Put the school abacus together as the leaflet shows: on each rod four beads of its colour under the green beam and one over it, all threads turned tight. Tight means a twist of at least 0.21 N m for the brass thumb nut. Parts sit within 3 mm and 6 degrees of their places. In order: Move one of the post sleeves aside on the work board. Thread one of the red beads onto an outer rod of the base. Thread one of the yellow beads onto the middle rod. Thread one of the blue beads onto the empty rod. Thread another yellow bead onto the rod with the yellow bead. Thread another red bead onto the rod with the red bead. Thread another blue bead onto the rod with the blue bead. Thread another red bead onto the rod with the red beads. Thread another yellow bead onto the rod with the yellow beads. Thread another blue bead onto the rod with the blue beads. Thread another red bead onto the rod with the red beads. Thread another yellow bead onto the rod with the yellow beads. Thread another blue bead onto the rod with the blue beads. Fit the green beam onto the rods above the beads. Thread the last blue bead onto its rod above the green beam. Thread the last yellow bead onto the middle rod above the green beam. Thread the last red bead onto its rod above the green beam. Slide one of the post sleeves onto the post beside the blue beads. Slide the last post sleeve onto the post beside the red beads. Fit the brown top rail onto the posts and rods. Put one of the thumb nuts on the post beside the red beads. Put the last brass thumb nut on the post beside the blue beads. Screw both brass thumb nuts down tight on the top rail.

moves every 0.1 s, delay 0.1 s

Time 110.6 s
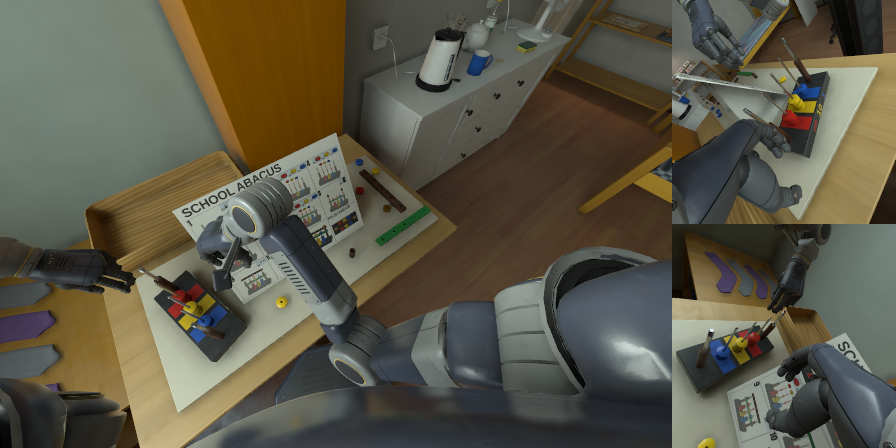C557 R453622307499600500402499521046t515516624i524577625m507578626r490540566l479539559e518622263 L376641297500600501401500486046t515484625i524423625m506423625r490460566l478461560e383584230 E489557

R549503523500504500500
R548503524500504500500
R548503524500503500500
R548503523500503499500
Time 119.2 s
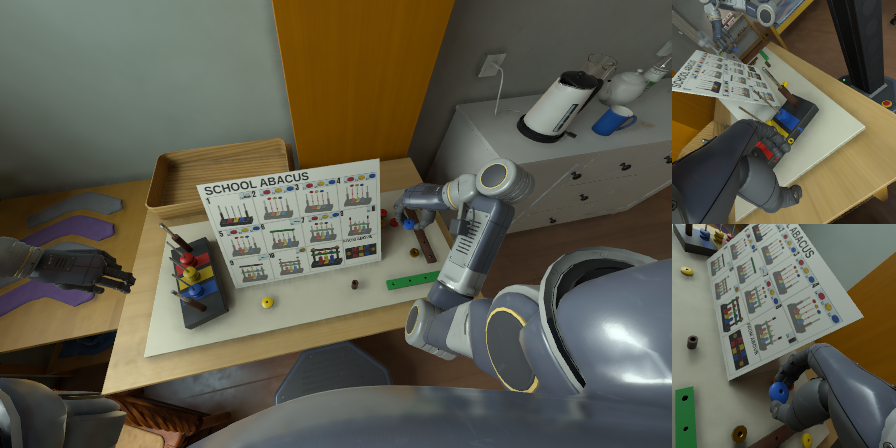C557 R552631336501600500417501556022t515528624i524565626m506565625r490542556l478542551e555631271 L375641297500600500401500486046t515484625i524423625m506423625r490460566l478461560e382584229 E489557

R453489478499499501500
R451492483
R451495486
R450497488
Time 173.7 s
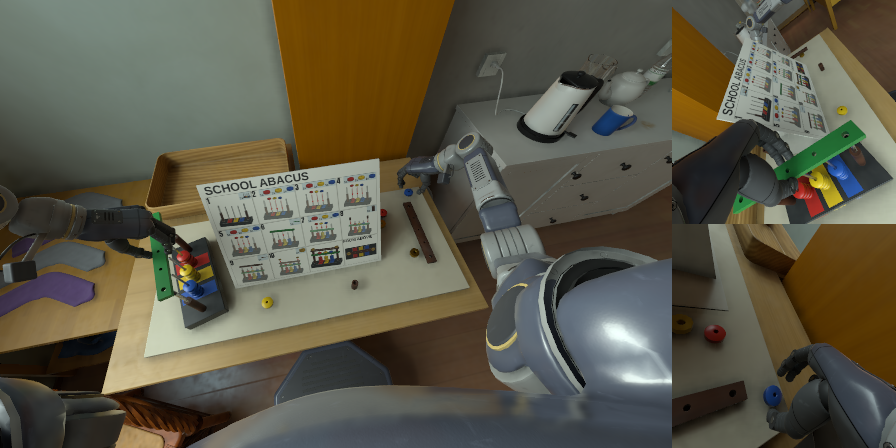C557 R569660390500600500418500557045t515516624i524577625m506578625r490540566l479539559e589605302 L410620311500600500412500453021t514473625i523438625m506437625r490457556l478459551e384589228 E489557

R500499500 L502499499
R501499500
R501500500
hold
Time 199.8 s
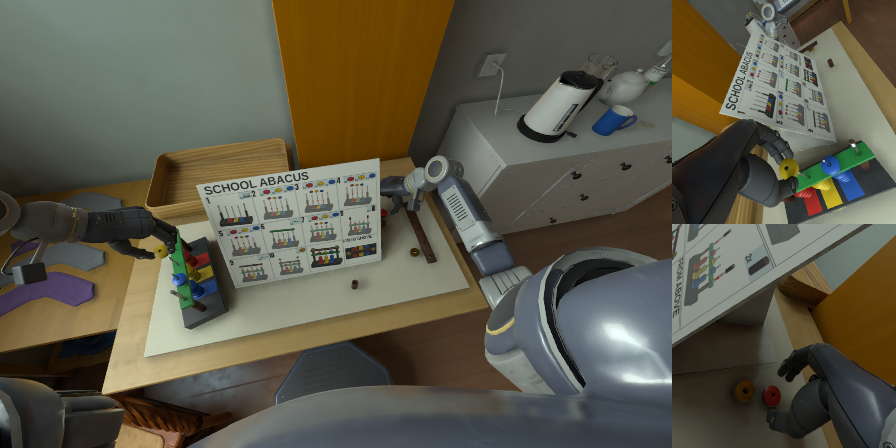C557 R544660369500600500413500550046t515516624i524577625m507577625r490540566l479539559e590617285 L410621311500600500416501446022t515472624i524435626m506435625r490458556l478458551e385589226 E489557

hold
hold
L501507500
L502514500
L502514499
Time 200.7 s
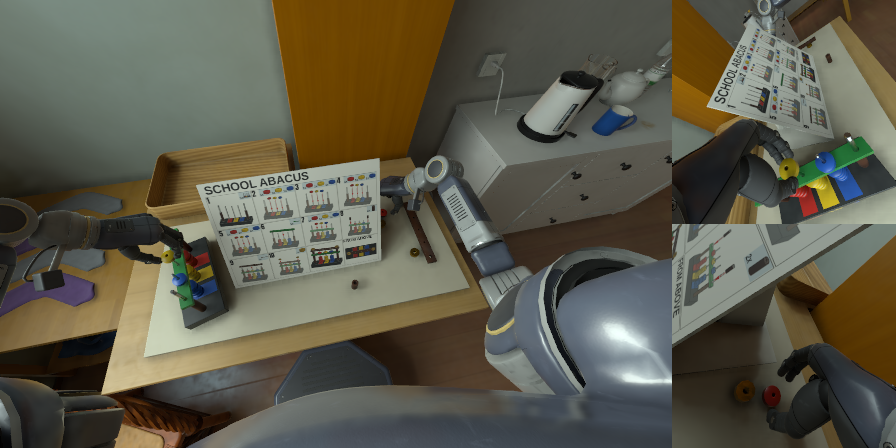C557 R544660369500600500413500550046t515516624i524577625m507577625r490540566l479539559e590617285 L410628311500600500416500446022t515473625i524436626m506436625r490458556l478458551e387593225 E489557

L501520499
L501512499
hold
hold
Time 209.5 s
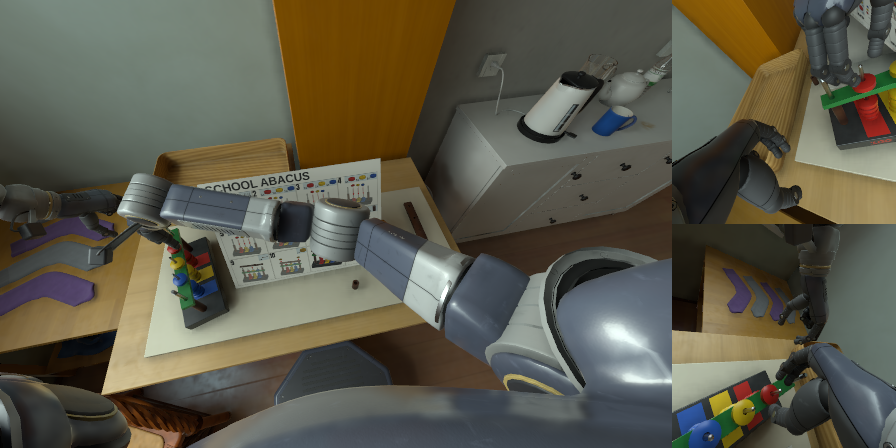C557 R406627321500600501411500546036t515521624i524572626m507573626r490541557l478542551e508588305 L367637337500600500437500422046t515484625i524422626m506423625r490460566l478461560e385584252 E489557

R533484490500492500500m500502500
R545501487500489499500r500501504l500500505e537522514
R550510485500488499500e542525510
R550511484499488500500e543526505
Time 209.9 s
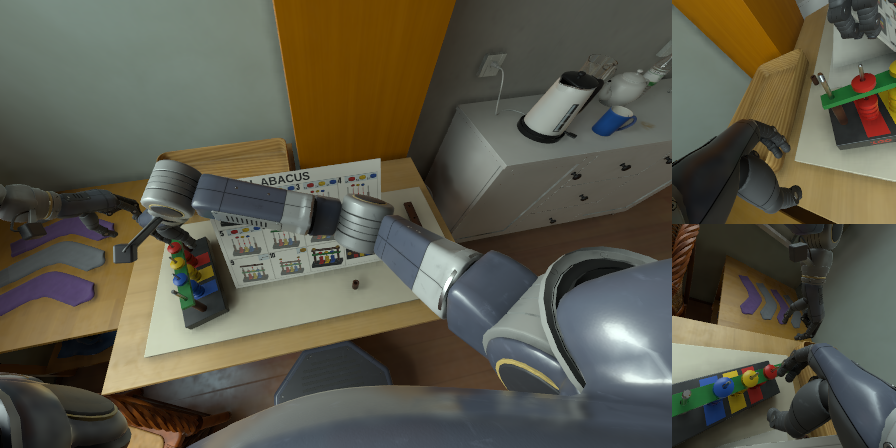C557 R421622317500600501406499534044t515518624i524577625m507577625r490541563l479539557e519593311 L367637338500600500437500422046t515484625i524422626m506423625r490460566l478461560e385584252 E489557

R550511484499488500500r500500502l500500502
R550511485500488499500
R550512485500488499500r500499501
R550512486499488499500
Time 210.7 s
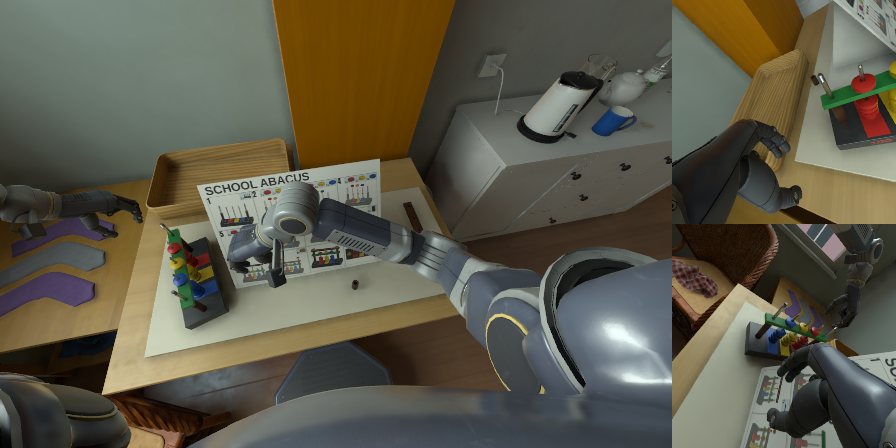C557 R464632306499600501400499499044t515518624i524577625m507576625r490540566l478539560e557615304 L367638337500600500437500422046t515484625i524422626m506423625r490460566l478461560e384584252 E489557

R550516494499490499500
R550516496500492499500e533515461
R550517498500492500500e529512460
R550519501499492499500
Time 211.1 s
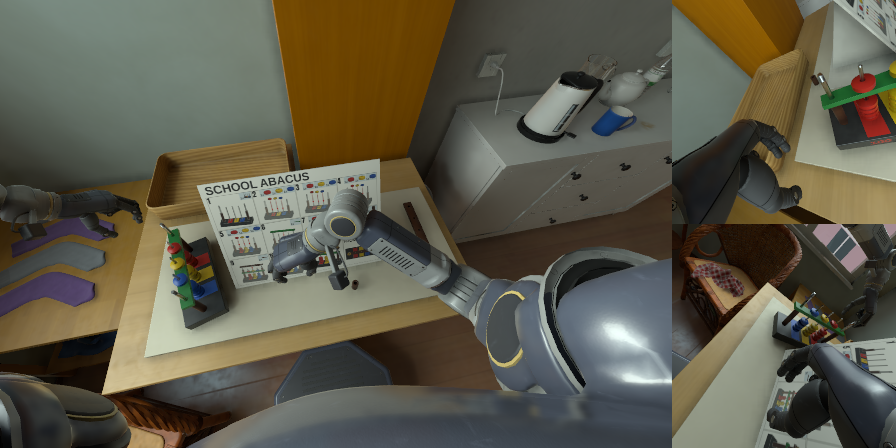C557 R485639304499600501401500485044t515518624i524577625m507576625r490540566l478539560e573623288 L367638338500600500437500422046t515484625i524422626m506423625r490460566l478461560e384584252 E489557

R549520502499492499500
R549520503500491500500
R549520504500491500500
R547520504499492499500e522493481
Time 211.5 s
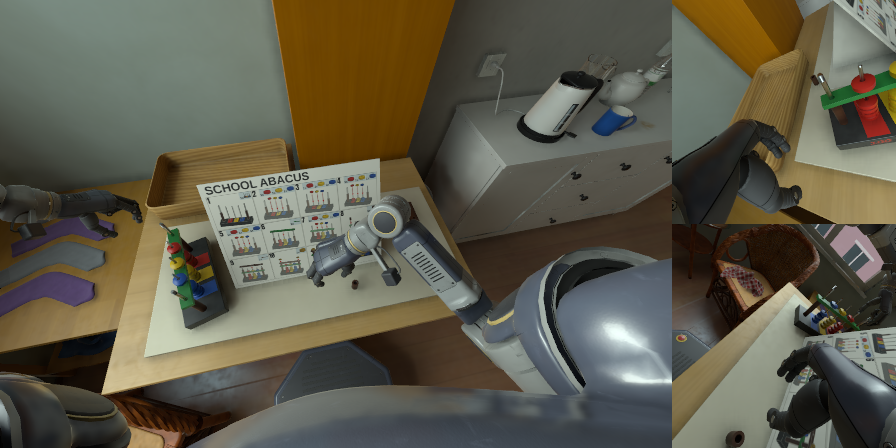C557 R506647306499600501404499473044t515518624i524577625m507576625r490540566l478539560e582626270 L367637338500600500437500422046t515484625i524422626m506423625r490460566l478461560e384584252 E489557

R536521502499494499500
R522521501500496499500
R510513500
hold
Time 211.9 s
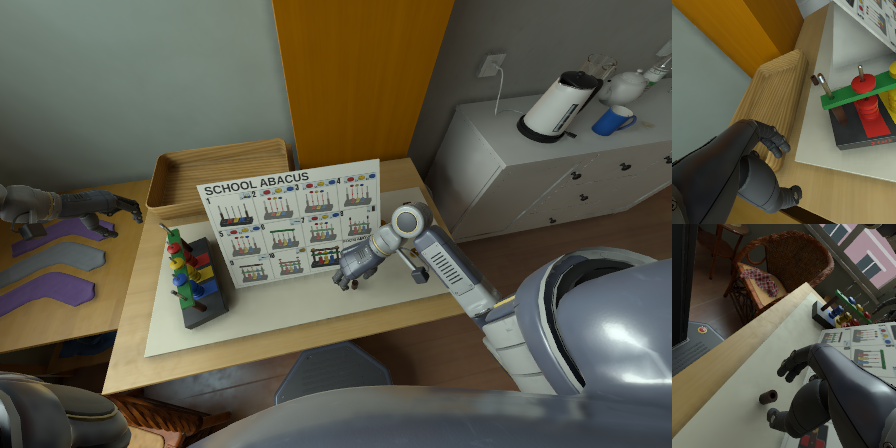C557 R519656307500600501406500465044t515517624i524577625m507576625r490540566l478539560e589624262 L367638338500600500437500422046t515484625i524422626m506423625r490460566l478461560e384584253 E489557

hold
hold
R501500499
R501505500t500505500i500495500m500495500
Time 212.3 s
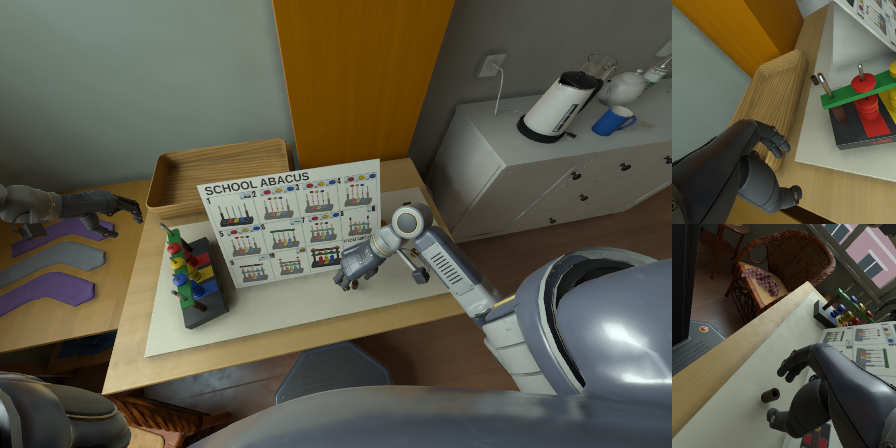C557 R519656307500600501406500465044t515518624i524577625m507576625r490540566l478539560e589624262 L367638338500600500437500422046t515484625i524422626m506423625r490460566l478461560e384584253 E489557

R501514500
R500518499i500495500m500495500
R500515499t500504500i500495500m500495500
R501509499i500495500m500495500
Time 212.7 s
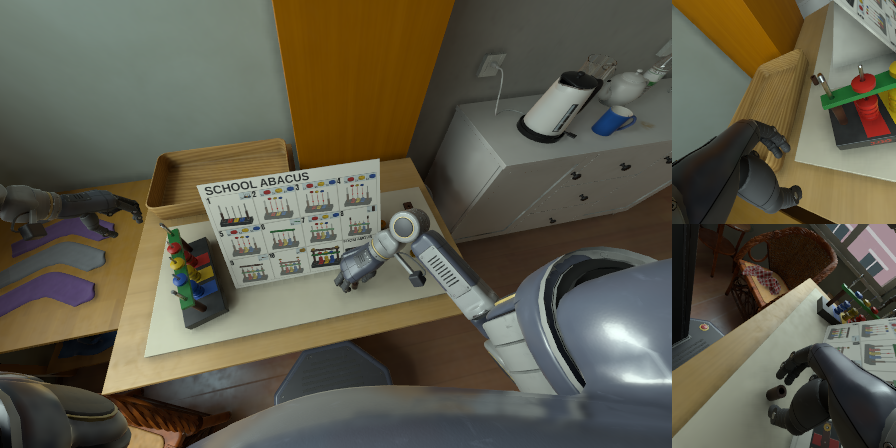C557 R519662307500600500406500465034t515522624i524571625m507571625r490540566l478539560e589624261 L367638338500600500437500422046t515484625i524422626m506423625r490460566l478461560e384584252 E489557

Rt500503500i500494500m500495500
Rt500504500i500494500m500494500
Rt500504500i500494500m500494500
R501500499t500504500i500494500m500494500
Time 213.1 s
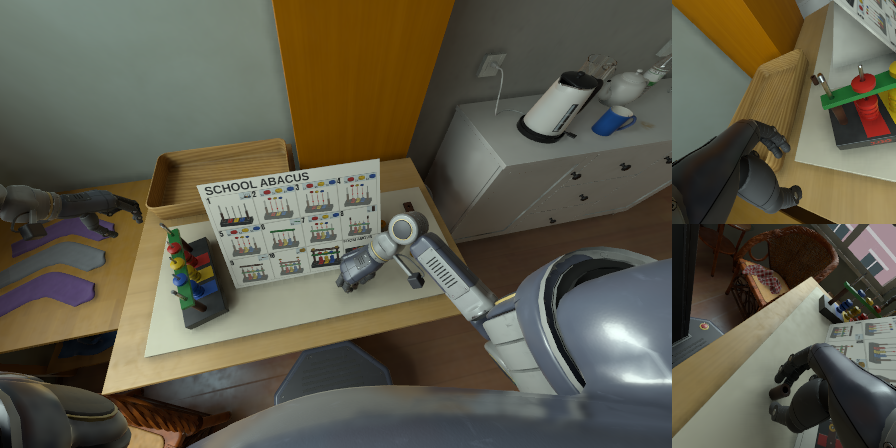C557 R519663307500600501406500465022t515526624i524564626m507564626r490540566l478539560e589624260 L367638338500600500437500422046t515484625i524422626m506423625r490460566l478461560e384584253 E489557

Rt500504500i500494500m500494500
Rt500504500i500494500m500494500
Rt500504500i500494500m500494500
Rt500499500i499494500m500499500
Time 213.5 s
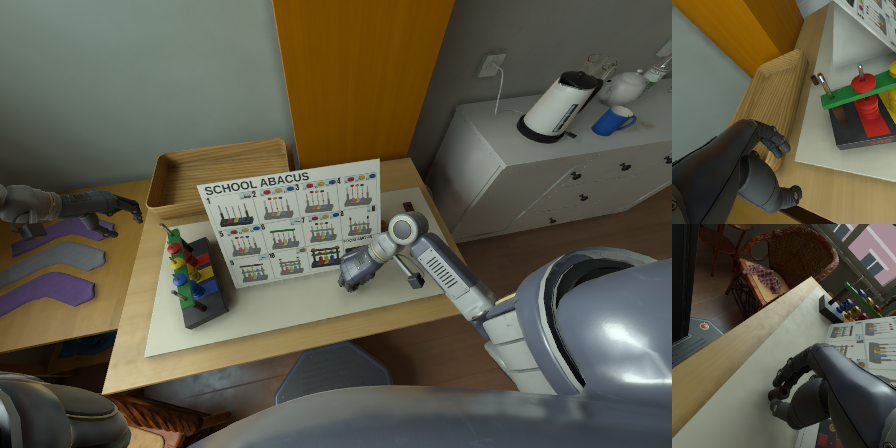C557 R519663307500600501406500465013t515530624i524558626m507558626r490540566l478539560e589624260 L367638338500600500437500422046t515484625i524422626m506423625r490460566l478461560e384584253 E489557

Rt500505499i499497499m500498499l501500499
R501493500t501512497i498496498m499495497r500500498l501500498
R500480500t502514496r500500497l501500497
R494471498
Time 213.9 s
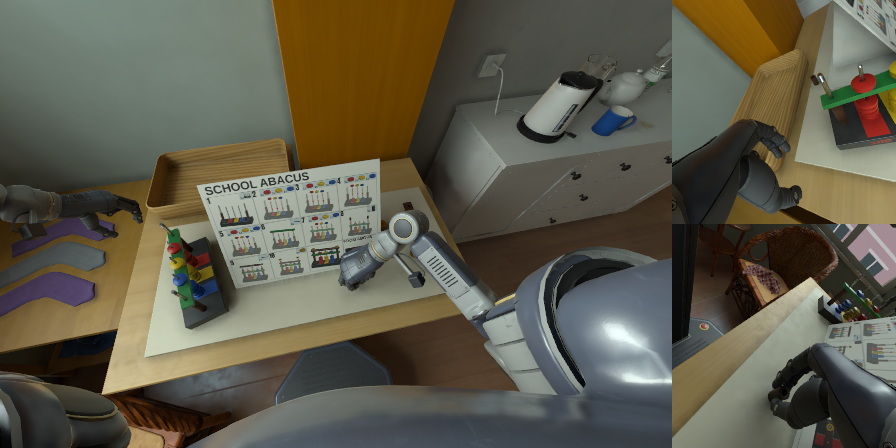C557 R519661307500600501406500465010t515531624i524556626m506556626r490540565l479539559e589624261 L367638338500600500437500422046t515484625i524422626m506423625r490460566l478461560e384584253 E489557

R484469496i499493497m500493497r500500497l501500497
R472470494t500511497i499492497r500500497
R462473492l500500498
R456475491499499500500r500500497l500500498
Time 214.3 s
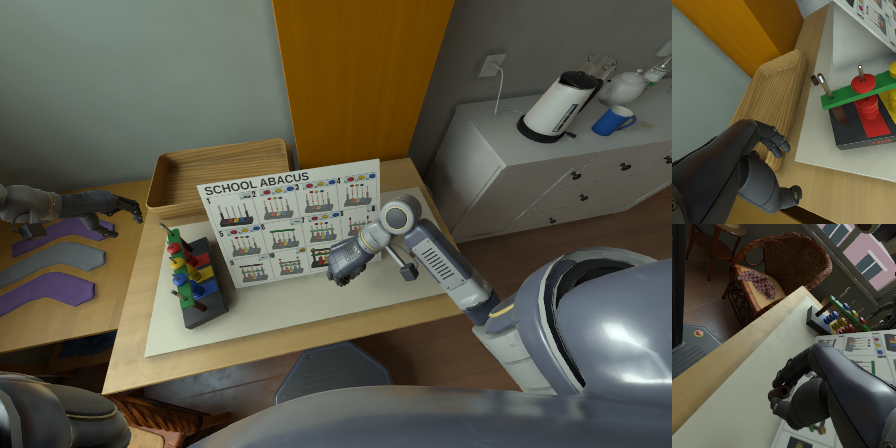C557 R510648306500600501406500465009t516531624i524556626m507556625r491540561l480539555e586624268 L367638338500600500437500422046t515484625i524422626m506423625r490460566l478461560e384584253 E489557

R454475492t500514496l500500498
R454475491500499501500t500515496i498492498m499492497r499501497l500501498
R454475490t501517495i498491497l500501498
R454475490501499501500e470481548
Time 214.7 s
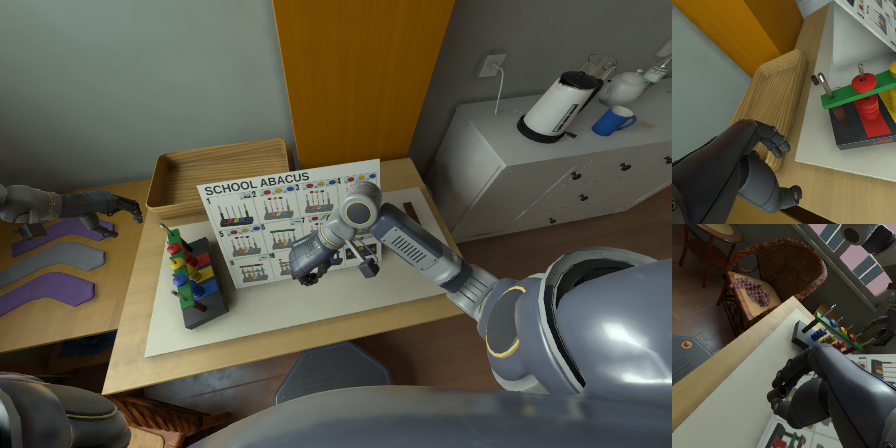C557 R492638303501600500407500464009t514532624i524556626m506555625r490540558l479540553e577622287 L367638338500600500437500422046t515484625i524422626m506423625r490460566l478461560e384584252 E489557

R453475491m500492496r500501499l500501499e465477545 L501499499
R453475491500499501500t503516495l500501499e460477538
R453476491e457476530
R453478490500499501500r500501499l500501499e455476524
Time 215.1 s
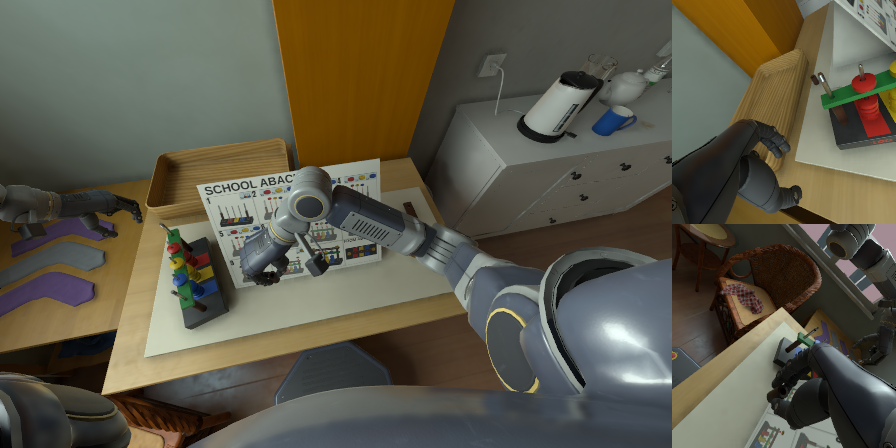C557 R469626298500600500407500463008t514532624i525555626m507555626r490542557l478541551e561612306 L367637338500600500437500422046t515484625i524422626m506423625r490460566l478461560e384584252 E489557

R452480490e454475518
R451483490e454476512
R451486490e454477506
R450491491e455479500
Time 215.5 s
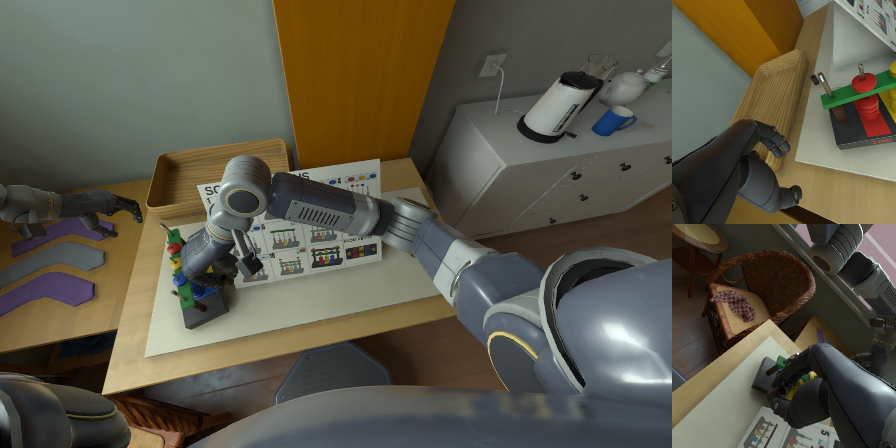C557 R447617294500600500407500462008t515532624i525555626m507555626r490542556l478542551e541601315 L367638338500600500437500422046t515484625i524422626m506423625r490460566l478461560e384584252 E489557

R449497491e456480495
R455503492501499501500e463484491
R466508494e473490490
R480508497
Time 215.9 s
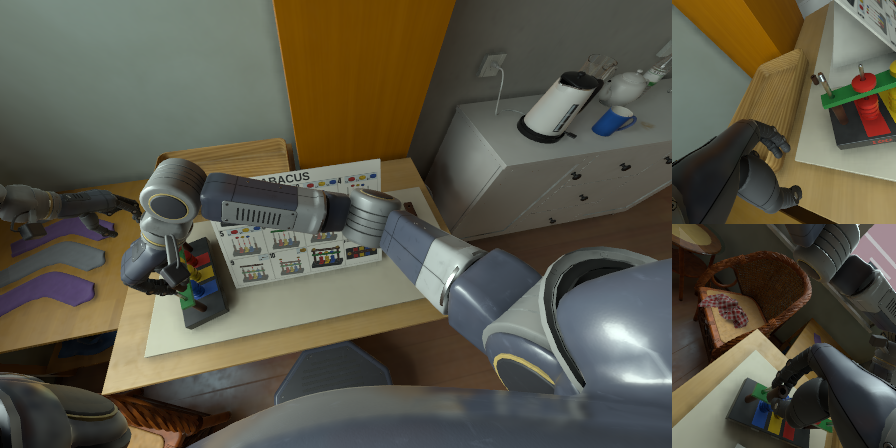C557 R426617290500600500408500461008t515532624i525555626m507555626r490542556l478542551e522592313 L367638338500600500437500422046t515484625i524422626m506423625r490460566l478461560e385584252 E489557

R493505499
hold
hold
hold
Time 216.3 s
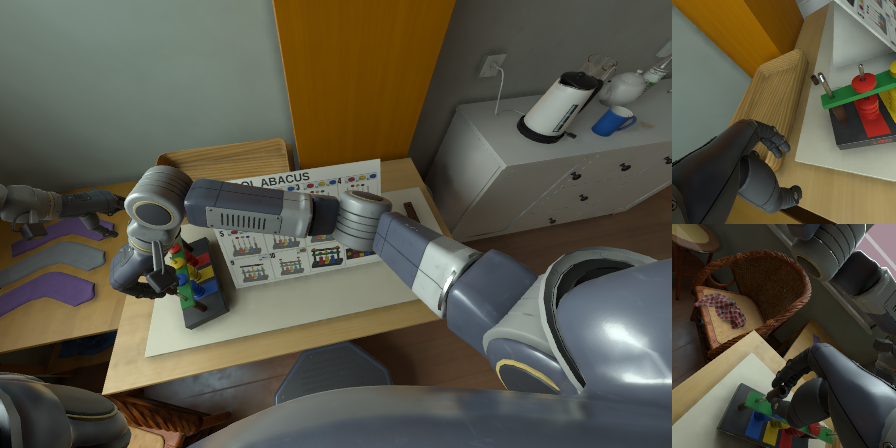C557 R422618290500600500408500461008t515532624i525555626m507555626r490542556l478542551e518591311 L367638338500600500437500422046t515484625i524422626m506423625r490460566l478461560e384584252 E489557

hold
hold
R501501500
hold
hold
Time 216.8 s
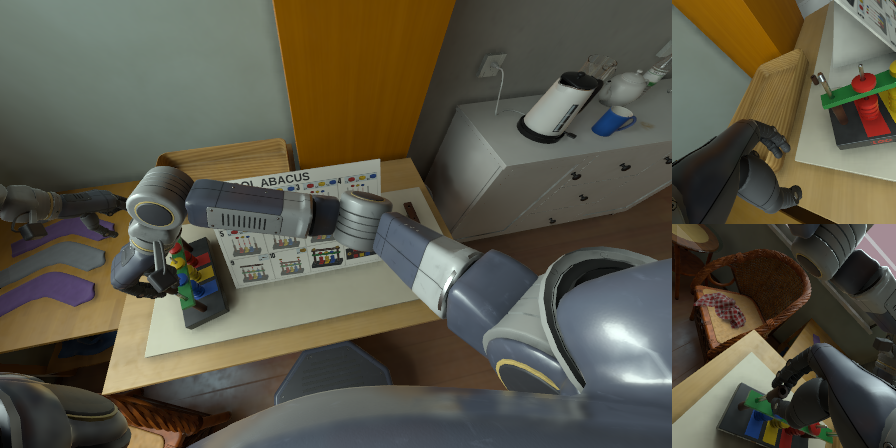C557 R422619290500600500408500461008t515532624i525555626m507555626r490542556l478542551e518591311 L367638338500600500437500422046t515484625i524422626m506423625r490460566l478461560e385584252 E489557

hold
R500499498
R499498497
R500500498
R501503499
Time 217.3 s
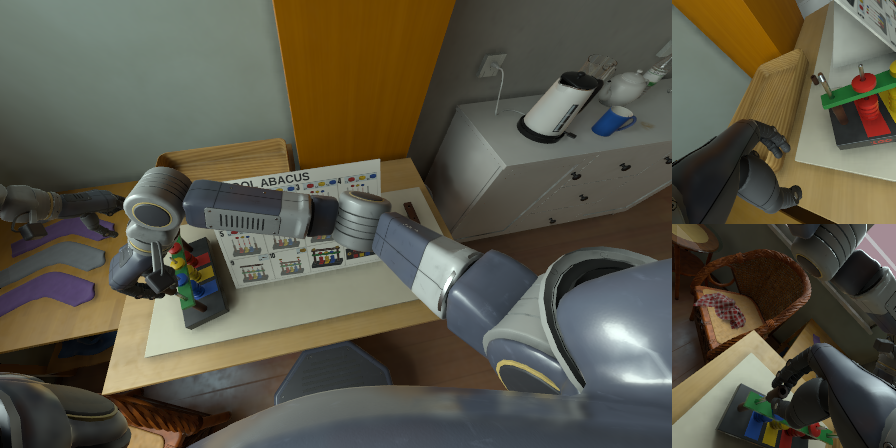C557 R421619290500600500408500461008t515532624i525555626m507555626r490542556l478542551e517591311 L367638338500600500437500422046t515484625i524422626m506423625r490460566l478461560e385584252 E489557

R501505499
R501505499t504517495i497490496m499493497r500501500
hold
hold
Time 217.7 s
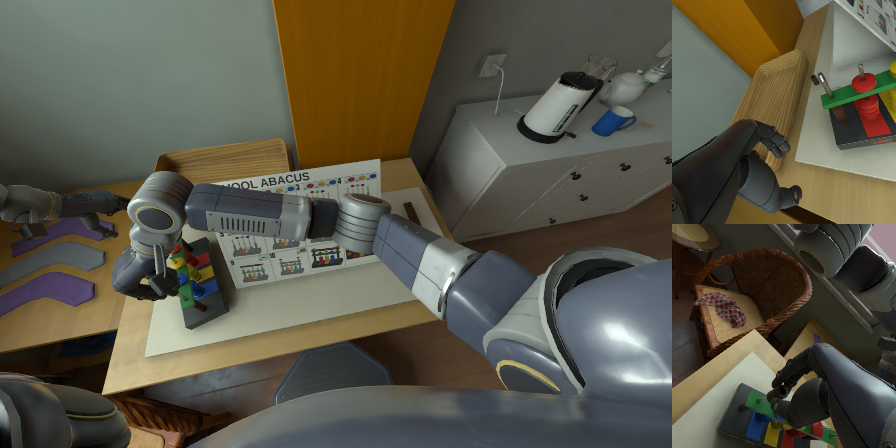C557 R421621290500600500408500461008t515532624i525555626m507555626r490542556l478542551e518592310 L367638338500600500437500422046t515484625i524422626m506423625r490460566l478461560e385584252 E489557

R502499499t502512497i497492497m500496498
hold
R501502499
R501512499
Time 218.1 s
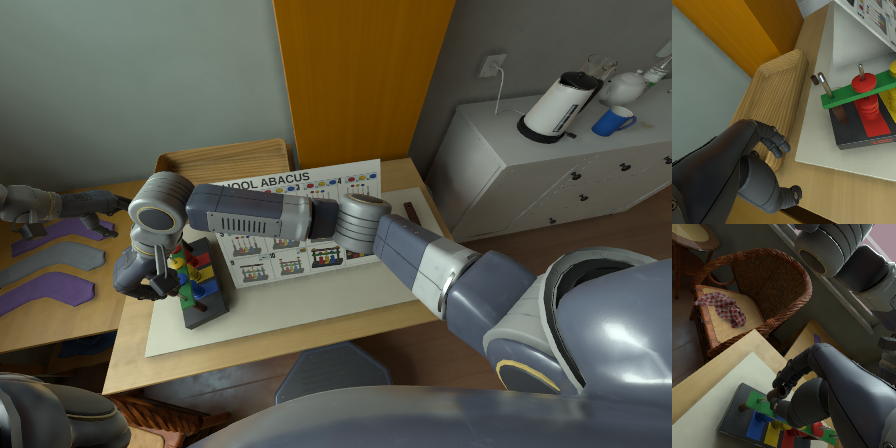C557 R421621290500600500408500461009t516531625i524556626m507555625r490543556l478542551e518592310 L367638338500600500437500422046t515484625i524422626m506423625r490460566l478461560e385584252 E489557

R502523499
R502527499
R501525499t502514496
R502515498t502515495i498491496m499495497
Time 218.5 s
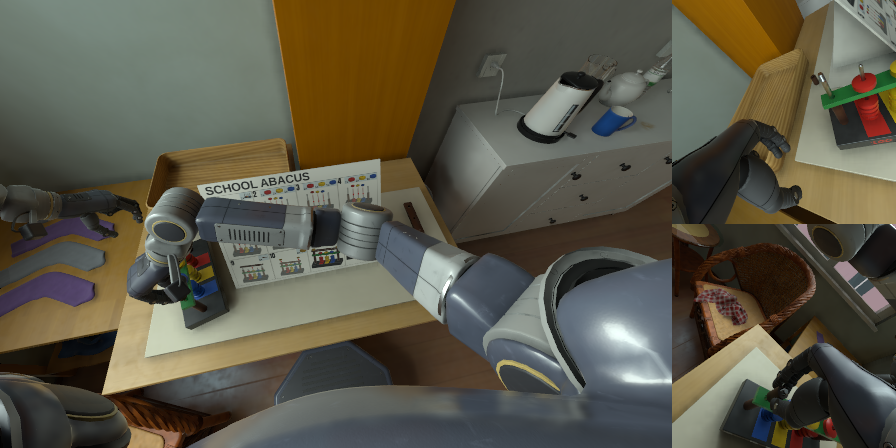C557 R421631290500600500408500461009t515531625i524556626m507555625r490543556l478542551e519596309 L367638338500600500437500422046t515484625i524422626m506423625r490460566l478461560e385584252 E489557

R502504498t501514496i499492497m499496498
Rt502513496
Rt502514496m500495498
Rt502509498i498494498m500497499 Lt500498500i500501500
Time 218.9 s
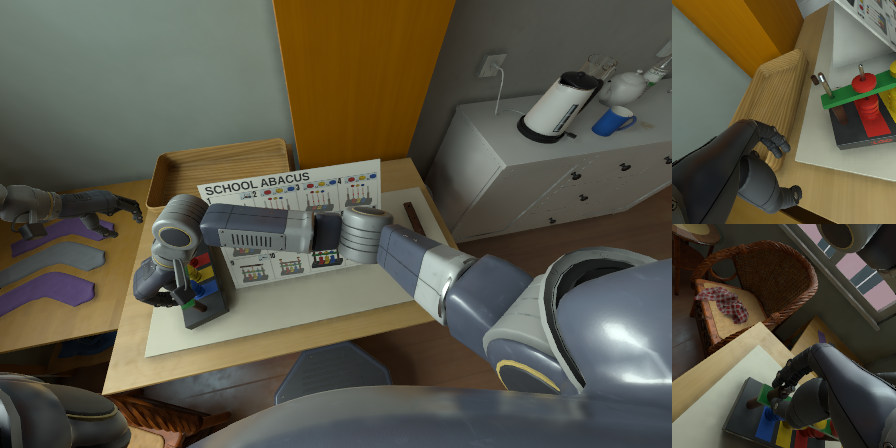C557 R421633290500600500408500461009t515531624i525555626m506555625r490543556l478542551e520598308 L367638338500600500437500422046t515484625i524422626m507423625r490460566l478461560e385584252 E489557

Rt501503499i499498499m500499499
R501498499t500499500i500501500m500501500 L503499499t500499500
Rt500498500i500502500m500502500 L512501503500503500500
R501496499t500497500i500503500m500503500 L524503508500506500500
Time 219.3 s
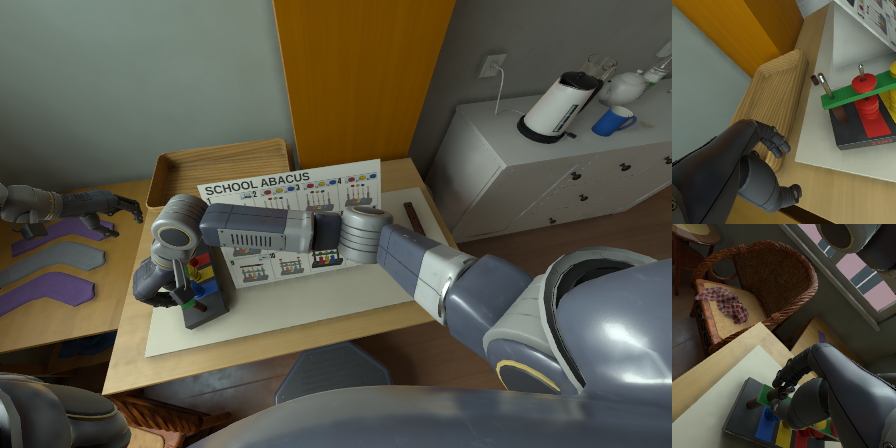C557 R421633290500600500408500461012t515529625i524557626m506556625r490543556l478542551e520598308 L368638338500600500437500422045t515483625i524423626m506423625r490460566l478461560e385584252 E489557

R502483499t500496500i500504500m500504500 L536505513500510500500
R504470500t500490500i500514500m500514500r500498504l500498504e497486508 L544506516500512501500e506504514
R517468505499501500500t501486500i499517500m500519500r500499504l500499503 L548507517501513500500e507504516
R532475509t501491500i499515500r500498507l501498506 L548507517501513500500e509505519
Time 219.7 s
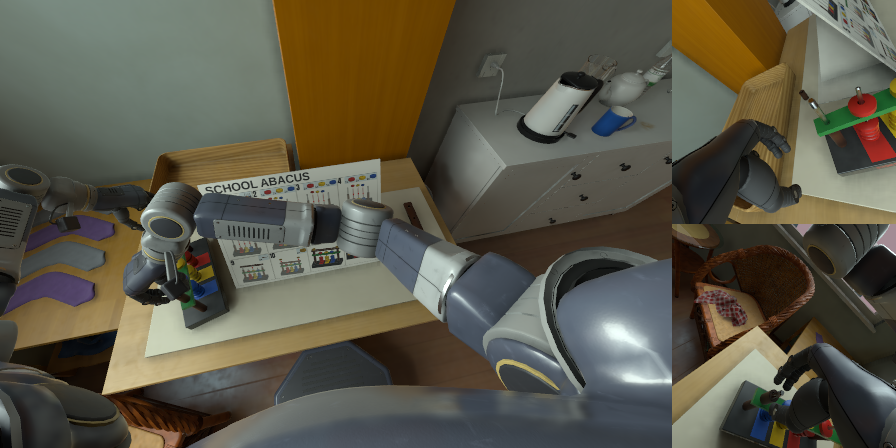C557 R422625290500600500408500461028t514522625i524566626m506566626r490542558l478541553e519595310 L384641344500600500426500433045t515483625i524423626m506423625r490460566l478461560e387586256 E489557

R544486512500501500500t500496500r500500504l500500503 L548507517500513500500e511504523
R550495514500502500500r500500503l500500503 L548507517500513500500e512502525
R552500514t500501500r500500502l500500502 L547507517500513500500
R552501514500502499500 L547507517500513500500
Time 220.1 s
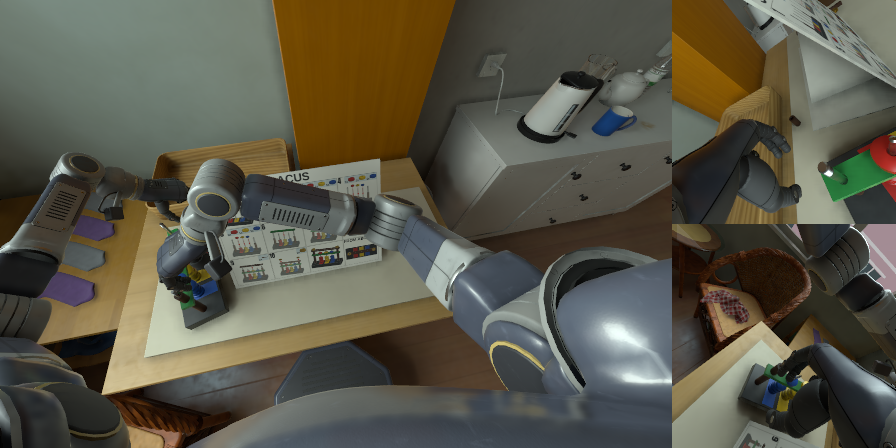C557 R441619296499600500407499464046t515516625i523577626m506578625r490541563l478540557e533598314 L404644352500600500414500450045t515483625i524423626m506423625r490460566l478461560e391588265 E489557

R552501514r500500502 L547507517501513500500
R552501514500501499500r500500502l501500501e543514494 L546508516501513500500
R552501514500502499500r500499501e543512492 L542508515500513500500
R553501514l500499501 L537510513500512500500
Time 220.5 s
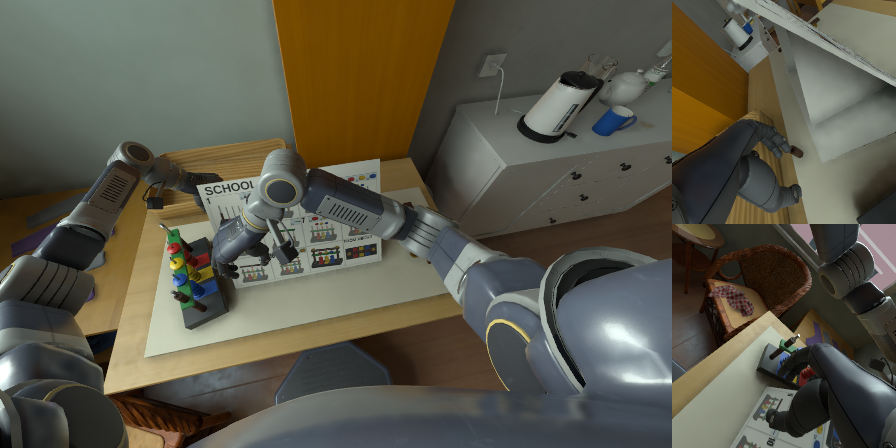C557 R463620302499600500406499466046t515516625i523577626m506578625r490541566l479540559e552606313 L424648360500600500405500468045t515483625i524423626m506423625r490460566l478461560e399589277 E489557

R553501514500501499500l500499501 L526516509500507500500
R552501514500501500500 L515521505
R551501514500502500500 L507514501501500500500
R551501514 L502504499
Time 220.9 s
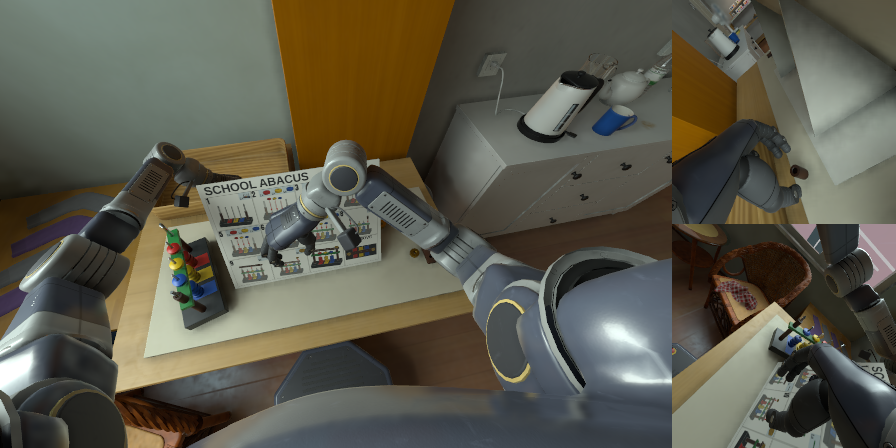C558 R486620309499600500405499469046t515517625i523577626m506578625r490540566l479539560e569612305 L433656363500600499403500477045t515483625i524423626m506423625r490460566l478461560e407590286 E489557

R552501515500501499500e530505479
R552501515500502499500e528503480
R552501515e530498481 L501499499e500496503
R552502516499501499500e538488484
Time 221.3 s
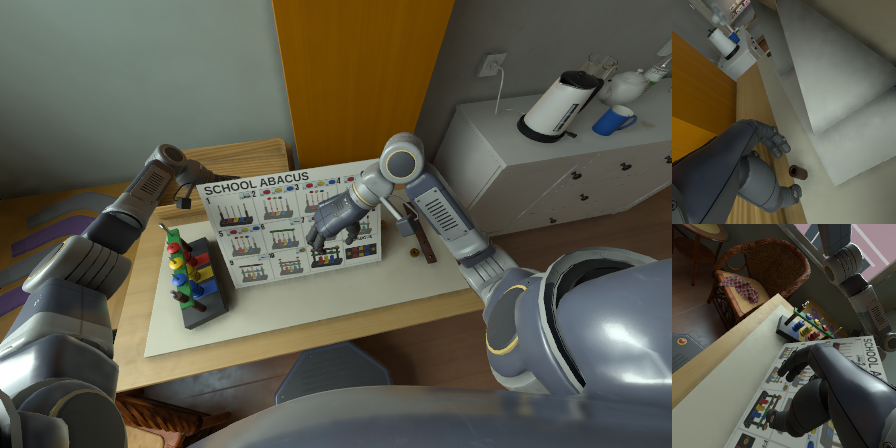C557 R508620315499600500404499472046t515517625i523577626m506578625r490540566l479539560e582615295 L433656364500600500403500476045t515483625i524423626m506423625r490460566l478461560e408591286 E489557

R551506517499502499500e538486483
R550509517500502499500e533487481
R548511518500502499500e528488482
R546515520500502500500e519492484
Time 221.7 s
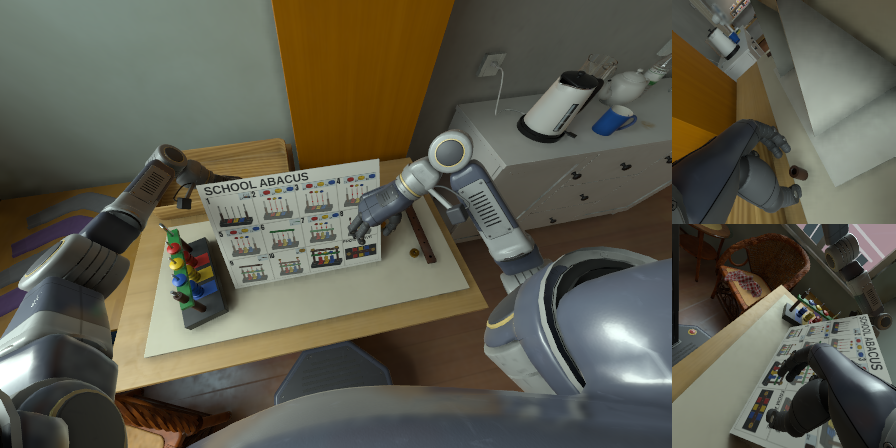C557 R530623323499600500403500474046t515517625i523577626m506578625r490540566l479539560e597611286 L433656364500600500403500476045t515483625i524423626m506423625r490460566l478461560e407590286 E489557

R543519522500502500500e511497487
R541523523e507498492
R538527524500502499500e505498496
R535530524e503497500
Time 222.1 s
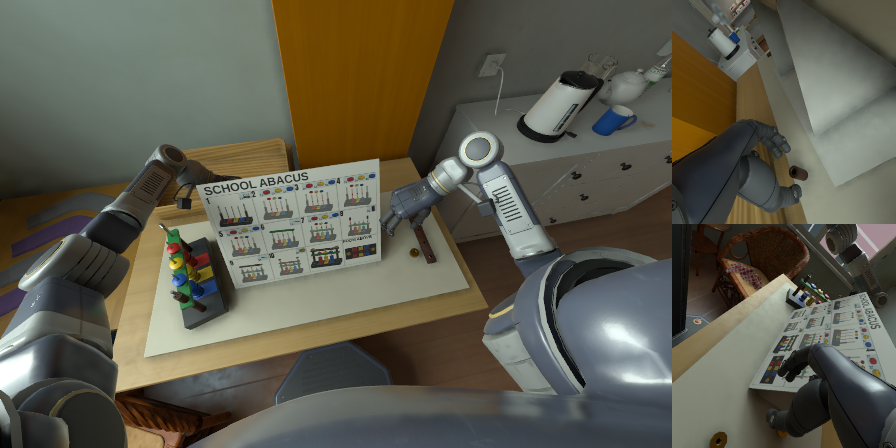C557 R549633333499600499403499477046t515517625i523577626m506578625r490540566l479539560e604609279 L433656364500600500403500476045t515483625i524423626m507423625r490460566l478461560e407590286 E489557

R532531525501502499500
R530533525
R530534525501502500500
R528533524500502500500
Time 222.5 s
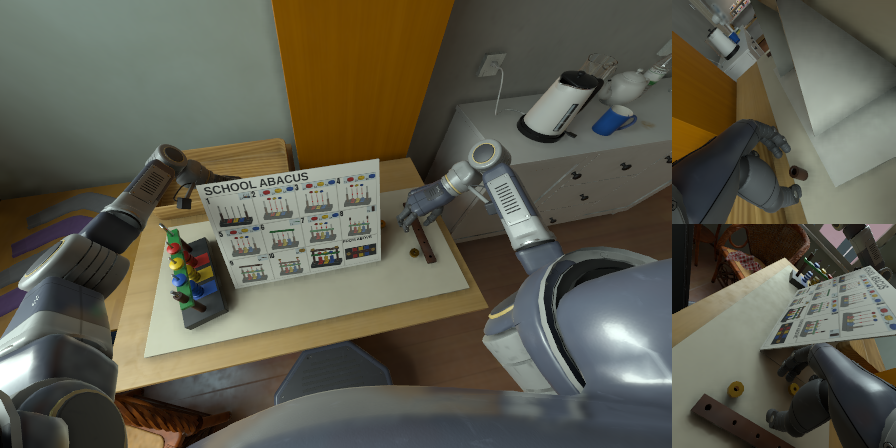C557 R563647345500600500402499479046t515517625i523577626m506578625r490540566l479539560e604608280 L433656364500600500403500476045t515483625i524423626m507423625r490460566l478461560e407590286 E489557

R522531518
R514527511501501499500
R506515504
R501504500
